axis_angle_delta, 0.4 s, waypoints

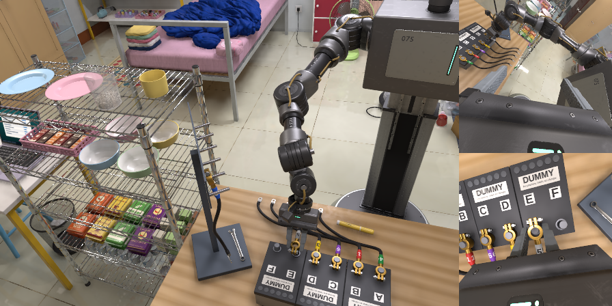R 738 -209 118, 39 6 -92, 15 -99 0, 28. L 373 131 538, 10 -86 -50, -88 -31 36, 110. Camera 1322 -11 1001, -64 -43 -64, -48 87 -11

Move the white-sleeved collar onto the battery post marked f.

right position: 0.8 -5.1 0.8; rotation: -0.96 0.23 0.14 0.4; gripper: 0.0
left position: 0.1 0.0 0.0; rotation: 0.53 0.54 0.65 0.1
